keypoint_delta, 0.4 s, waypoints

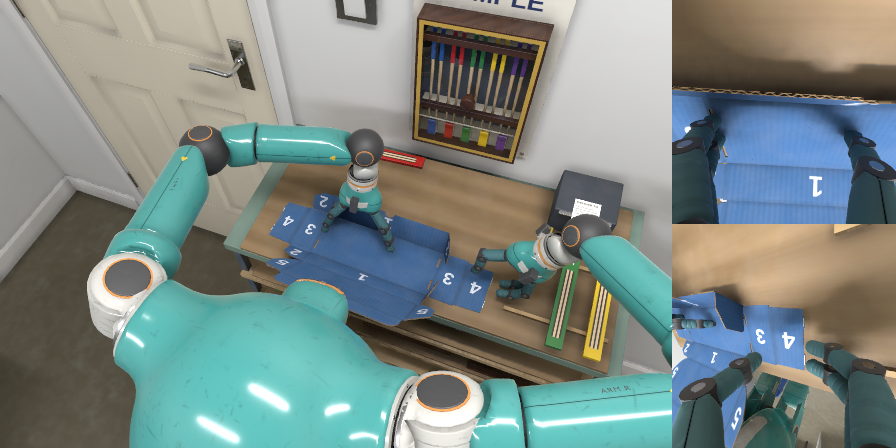R 216 938 476, -47 87 16, 77 49 -40, 48, tips 0 -33 145, 12 31 146, -12 32 146. L -43 979 617, -12 97 -21, 90 2 -43, 126, tips 0 76 145, 12 -75 146, -12 -74 147. Base. Camera 1855, -8 83 55, 100 9 0

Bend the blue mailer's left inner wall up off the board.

R503501498509508495503500497t500500500i500501500m500500500 L500512501490502504503498497t500488504i500519505m500500500 B500500500
